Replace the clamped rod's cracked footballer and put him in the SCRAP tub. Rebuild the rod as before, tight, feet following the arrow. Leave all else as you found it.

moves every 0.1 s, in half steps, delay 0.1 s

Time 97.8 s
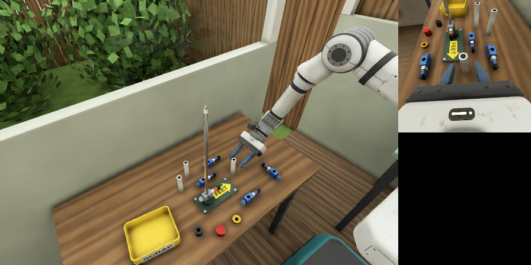C543 R533668391433557453442500581047e596550385

R469486473504500493500
R436504445509500487500
R422512424515500480500
R429514403515500479500
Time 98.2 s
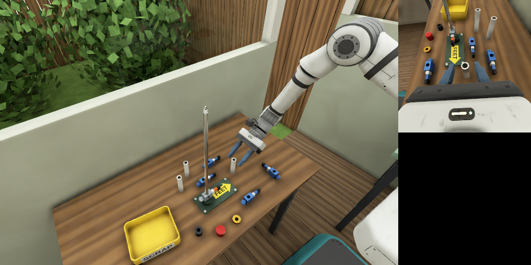C543 R526664384437563455442500581047e589543376

R447512394515500480500
R453514408511500488500
R449518429
R444524447501500498500
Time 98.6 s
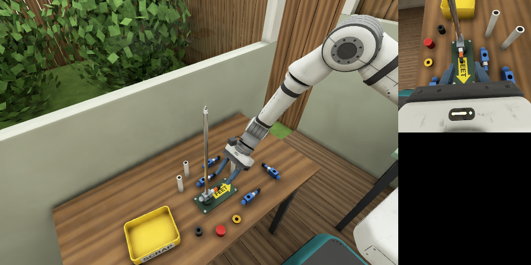C543 R514667365445574461442499581047e579541362

R444526456500500500484
R452520466
R467514476500500500460
R483506489500500500460
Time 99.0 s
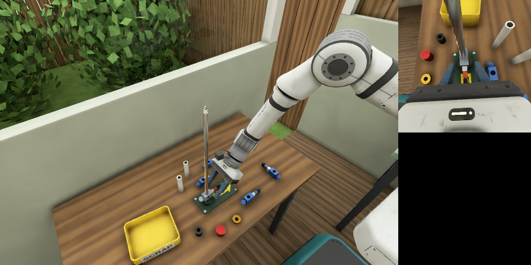C543 R505672357445574461442500581045e573545357

R494502495500500500464
hold
hold
hold
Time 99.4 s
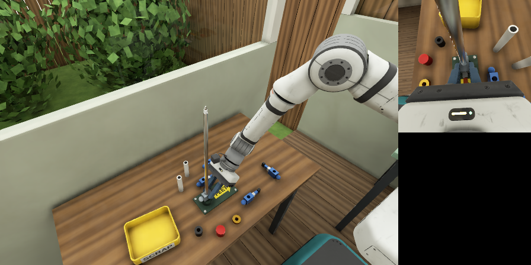C543 R503673356446574461442500581020e572546356

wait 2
R500472500
R502442501
R500404500
R500382500
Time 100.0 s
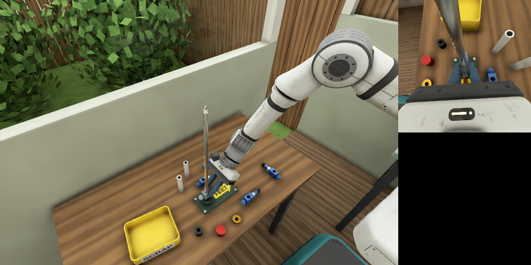C543 R503665356446574461442500581020e575538354

R500368500
R502364501
R500364500
R500364500
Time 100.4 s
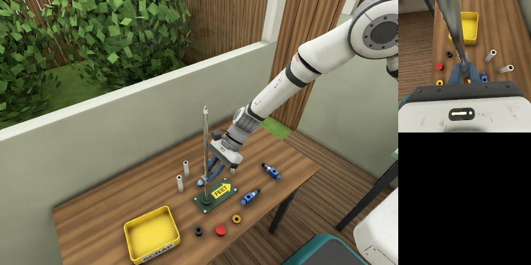C543 R503642356445574461442500581020e583524350

R500364500
R500364500
R500364500
R500366500
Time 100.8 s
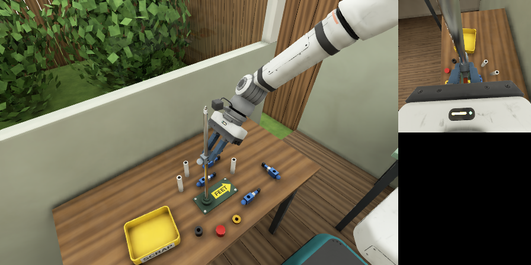C543 R503615356445574461442500581020e595509343

R500366500
R500364500
R500364500
R499366502
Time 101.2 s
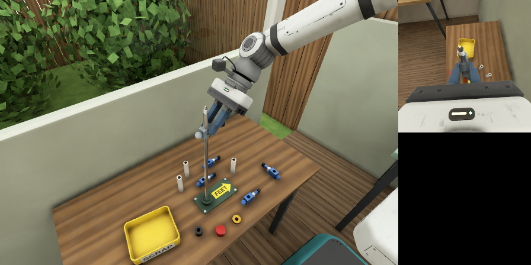C543 R503584356446574461442500581020e608498335

R497368501
R493372496500502500500
R475390483500504500500
R452414466500506500500
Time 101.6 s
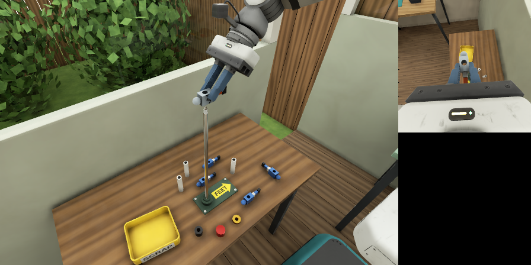C543 R502561356445574462442500582020e613495332

R419456447499508502500
R400496433499508502500
R401546426499508502500
R414584431500510500500
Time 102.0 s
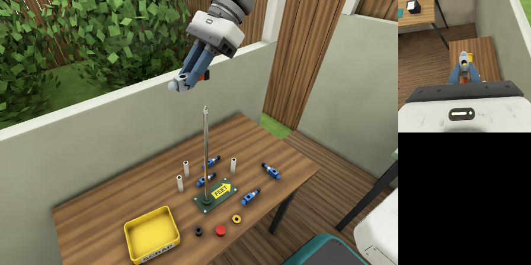C543 R489550346444574464446500584020e606497330

R431610437500510500500
R440620442499510502500
R446624443499510502500
R448626444500510500500
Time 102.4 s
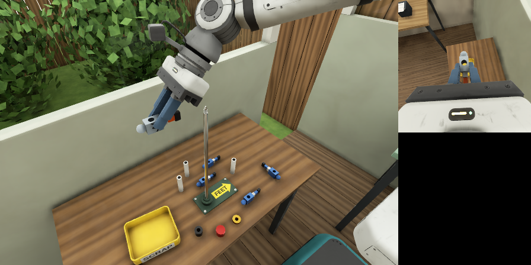C543 R472572332441574468452500588020e592506325

R448624444502510501500
R446626447502510501500
R451628455500510500500
R456632464500510500500
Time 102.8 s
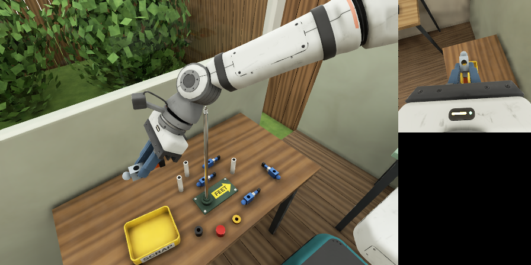C543 R462594322439574472458500591020e582513322

R462638478499510502500
R468640488499510502500
R476634503500510500500
R484624514502508501500
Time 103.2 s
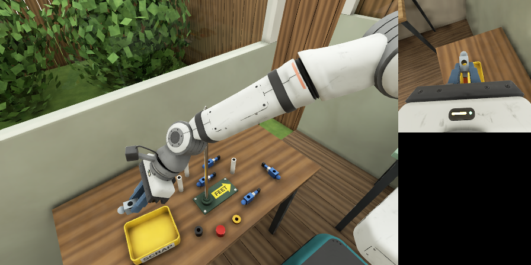C543 R453625317437574476465500594020e567533320

R492604520
R495584522500504500500
R497560519
R500540513
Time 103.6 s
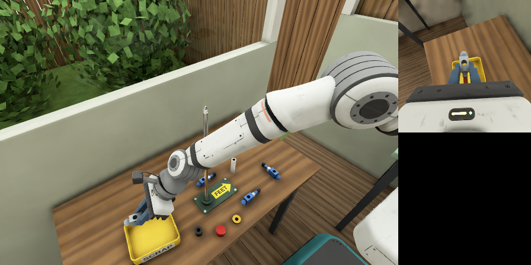C543 R452644320437574479468500595020e562543322

R501520507
hold
hold
hold
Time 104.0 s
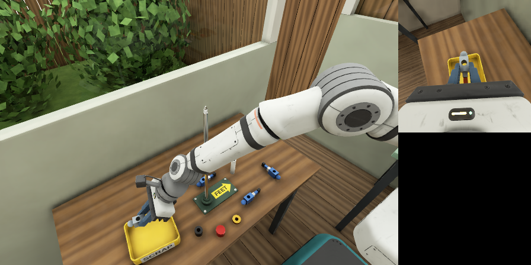C543 R452650322437574479468500595020e560547323

hold
R502522501
R504550502
R503584504499502502500
R503596504
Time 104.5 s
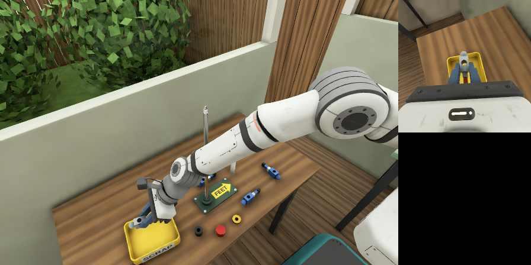C543 R452654322437575479468500595020e559550323

R504594502
R502576501
R500556500
R500540500
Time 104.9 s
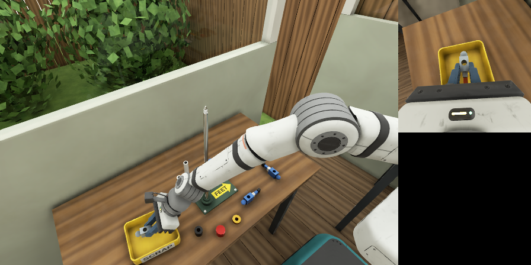C543 R452673322436574479469500595020e555565324

R500530500
R500524500
R500514500
hold
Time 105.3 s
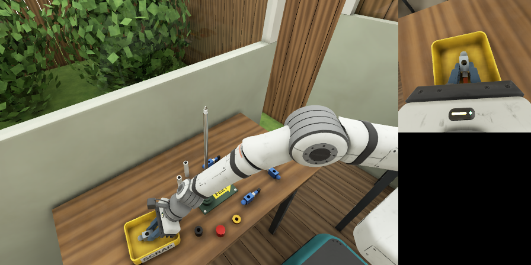C543 R452679323436574479469500595020e554569324

hold
R503506499501500498516
hold
hold
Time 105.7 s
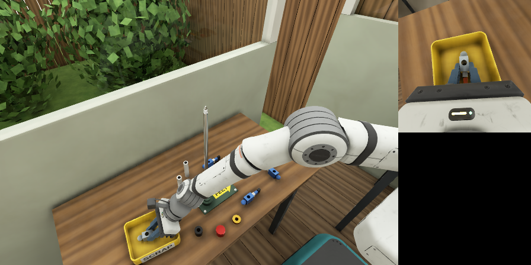C543 R452679323436574479469500595020e554569324

hold
R500500500
hold
R500496500500500500512
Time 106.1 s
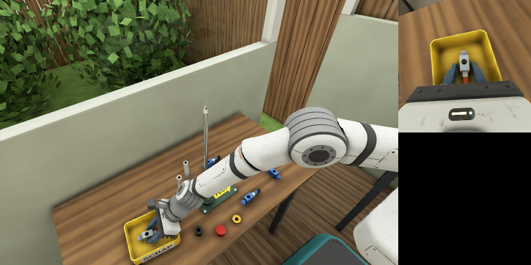C543 R452680322436574479469500595036e554570324

R505472503
R512446504
R519422503
R530420498500498500500
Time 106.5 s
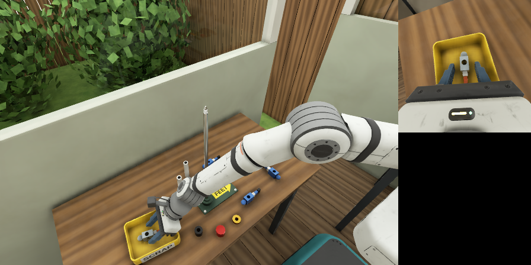C543 R454673323436574479469500595048e556560324

R552438482500492500500
R577468463497484501500
R606490451496472500500
R628498451495462502500
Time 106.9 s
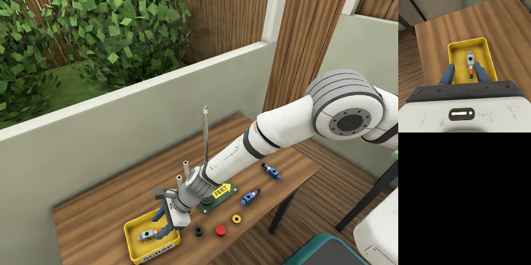C543 R465663318437573474462501593048e561545324

R644500464493452501500
R649502482492446503500
R650502505490440502500
R648500527490438502500
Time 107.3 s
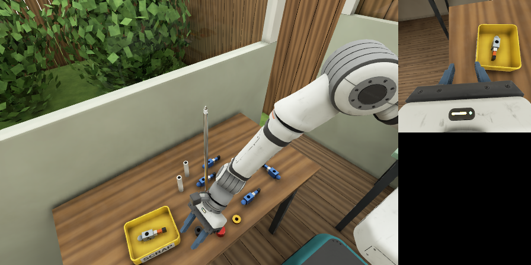C543 R490662312446571455438503579048e565538328

R643498549491438500500
R638500564491438500500
R632502577490436502500
R626502587490436502500
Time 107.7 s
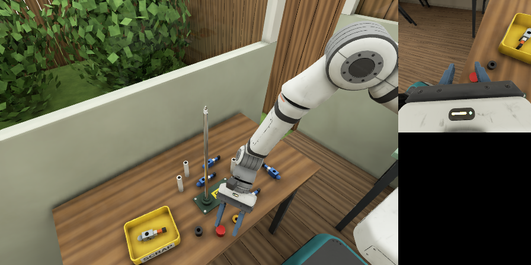C543 R518662320468568433412505547048e571537344

R618504599492436503500
R611506607493436501500
R604510617493438501500
R593510625493440501500
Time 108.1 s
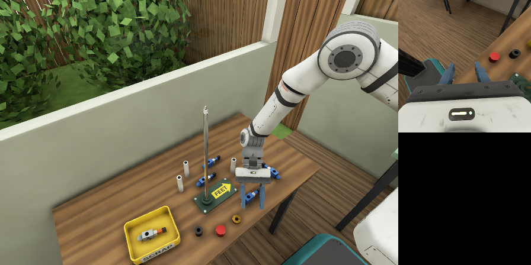C543 R545663341503562422400504500048e578544364

R583512632493442501500
R571514638495446502500
R558516636496454500500
R547516628496462500500
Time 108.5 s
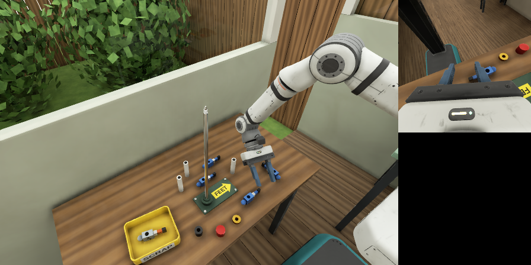C543 R559664364527559424406501467048e581552373

R534514610498472499500
R526512590500478500500
R518510566500486500500
R512508542500490500500
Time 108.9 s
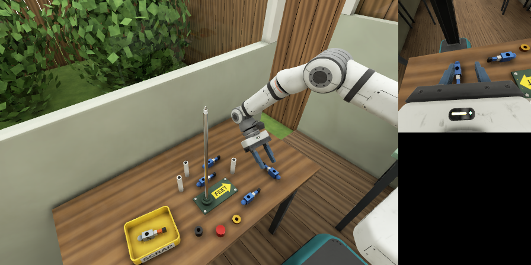C543 R566667386542558430414500448048e585564381

R506504523
R503502511
hold
hold
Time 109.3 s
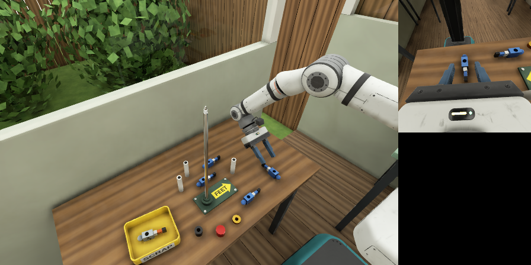C543 R568668392545557432417499444048e586568382

hold
R509518487
R518536473
R524550463
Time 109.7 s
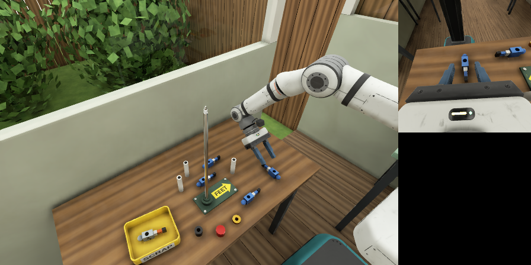C543 R569670390545557432417500444048e585568382

R524550463500502500483
R520542470
R515530479
R508514488
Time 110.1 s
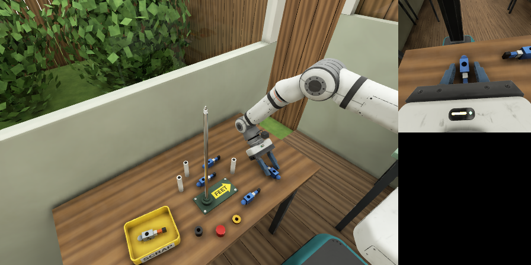C543 R574680383545557431416500445036e585571382

hold
R500500500
R499500502500500500469
hold
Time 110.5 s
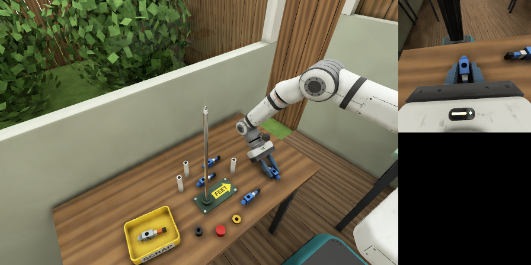C543 R574681383545557431416500445027e585571382

hold
hold
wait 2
R501470498
R501438498
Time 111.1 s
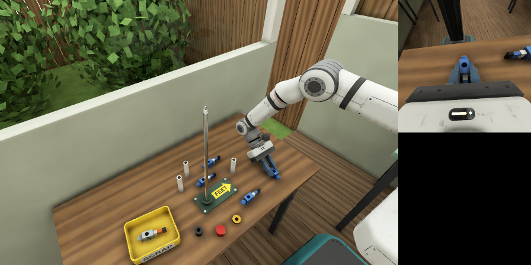C543 R574680383545557431416500445020e585570382

R493404496
R486388493500504500500
R468372484500516500500
R454364476498528499500
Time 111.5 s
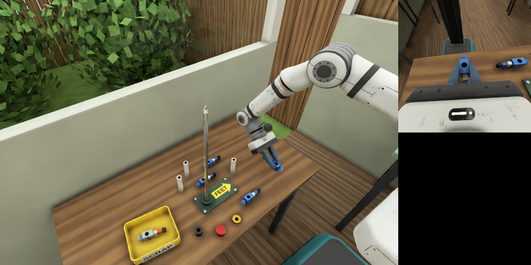C543 R572661382543558431415500447020e587552378

R443360471498538499500
R437362470498544499500
R433362468500548500500
R432362470500552500500
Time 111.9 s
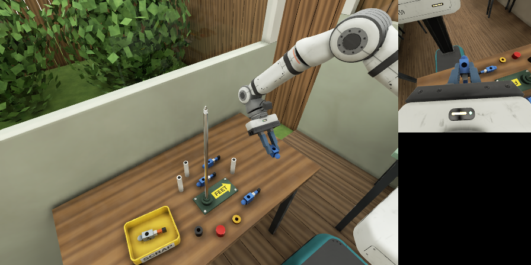C543 R560633376523558422404500471020e593532372

R432362470498556499500
R431362471497558501500
R431362473499560502500
R431362473500560500500
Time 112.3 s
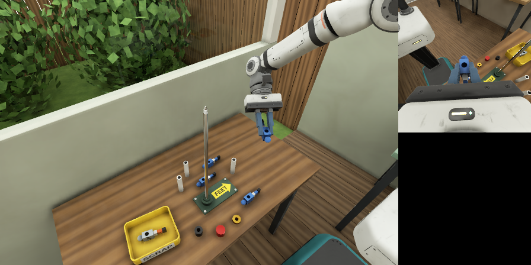C543 R548609371497558418400500504020e600518364

R431364476500560500500
R431366476499558502500
R425370475499558502500
R415380472500556500500
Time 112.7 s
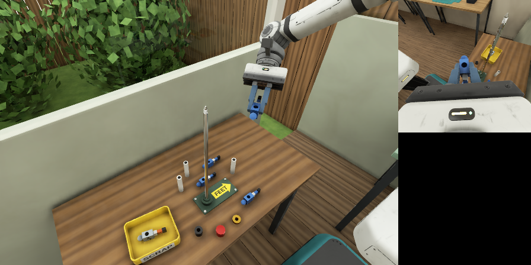C543 R532578365460558429412500548020e615498347

R404406468500552500500
R396438467499544502500
R402468468499534502500
R414488471500524500500
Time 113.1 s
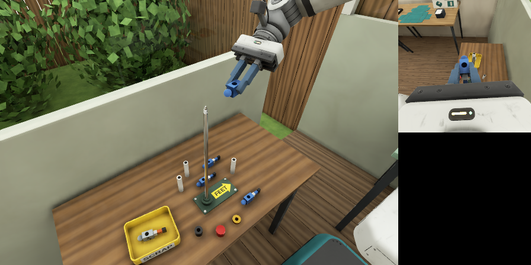C543 R516561360441557444431500573020e618494338

R435500478500516500500
R454506485502510501500
R477504493
hold
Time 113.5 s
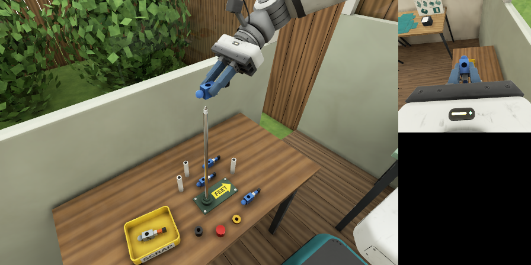C543 R502560355434557452441500581020e614495335

hold
hold
hold
R502522501
R502542501
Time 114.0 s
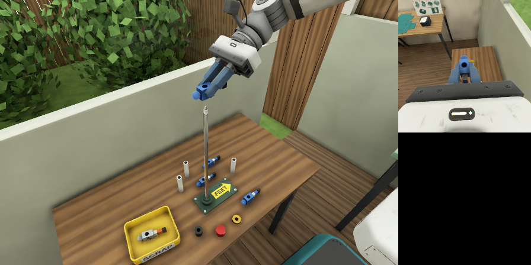C543 R501560355433557452442500581020e613495334

R502556501
R500558500
R500574500
R500596500
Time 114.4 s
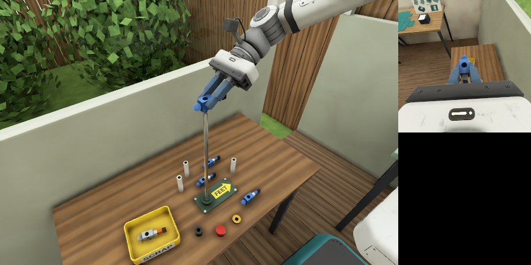C543 R501571355433557452442500581020e609497337

R500620500
R500632500
R500638500
R500638500
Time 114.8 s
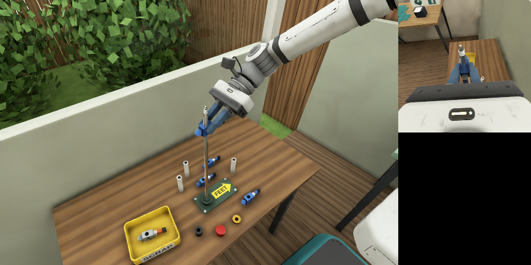C543 R501592355433557452442500581020e603503342

R500640500
R502640501
R500638500
R499638502
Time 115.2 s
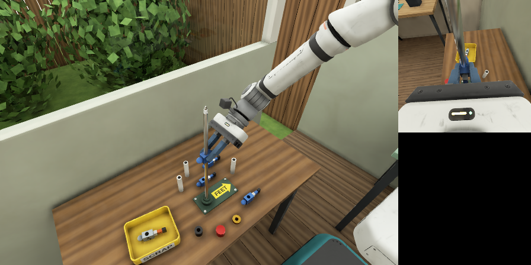C543 R501621355433557452442500581020e590516349

R499638502
R500638500
R500630500
R499616502
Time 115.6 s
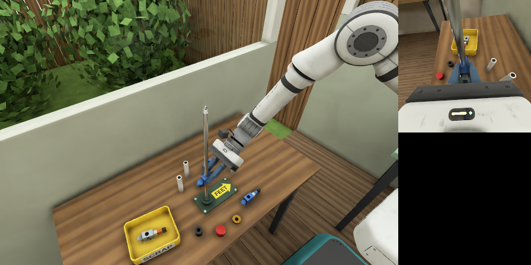C543 R501652355433557452442500581020e577539358

R499590502
R499566502
R499544502
R500532500
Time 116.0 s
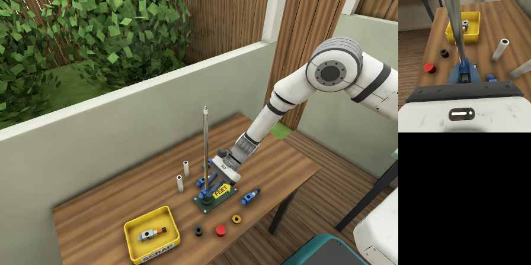C543 R501670355433557452442500581020e572552361

R500516500
R500504500
hold
hold
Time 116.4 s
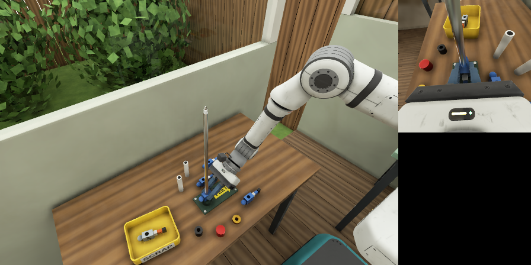C543 R501673355433558453442500581020e572554361

hold
R500500500500500500516
hold
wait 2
R505498503500500500510
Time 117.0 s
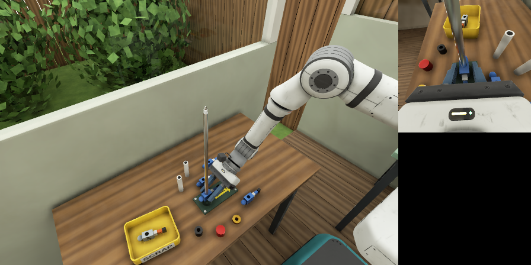C543 R501673355433558453442500581036e572554361

R523490516
R545480535
R567470550
R581462557
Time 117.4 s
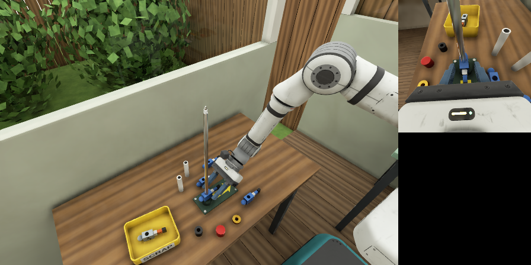C543 R507670359433558453442500581046e577550366

R592444565
R598430573
R594436584
R583454592
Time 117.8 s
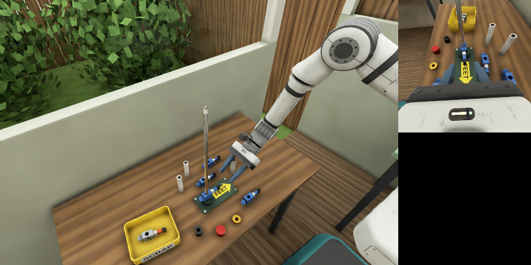C543 R523661371433558453442499581046e588541373

R562478593498500499500
R545492584
R526504563
R515506541
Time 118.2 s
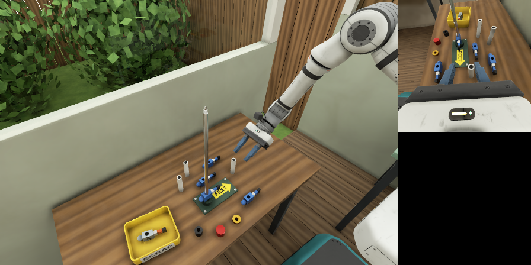C543 R537655389433557453442500582046e600538382

R505504521
R502502510
hold
hold
